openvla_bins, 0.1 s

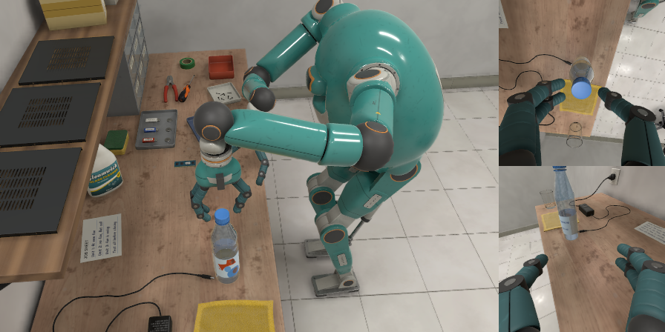R -30 24 1191, -29 90 -33, -95 -21 25, 103, tips 0 -61 146, 12 60 147, -12 60 147. L -59 93 958, 2 74 68, 98 -13 12, 49, tips 0 33 146, 12 -33 147, -12 -33 147. Camera 965, -2 -73 -68

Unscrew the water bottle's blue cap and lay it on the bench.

128 128 128 128 128 128 210 128 128 128 128 128 128 128 128 128 128 129 130 128 128 128 81 128 127 128 128 129 128 128 129 128
